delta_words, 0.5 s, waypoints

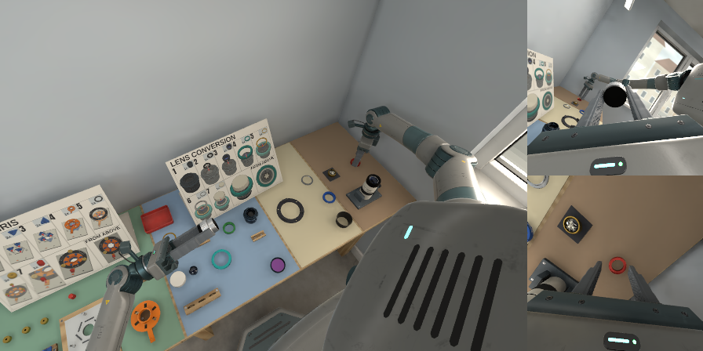R 457 959 772, 0 100 0, 44 0 90, 62. L -138 696 301, 84 -26 47, 21 -65 -73, 50. Base. Camera 1004, 2 82 57, 100 -3 0

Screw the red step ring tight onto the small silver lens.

R right 7 down 24 away 5 L right 1 tipaway 0 close 11 B500500500
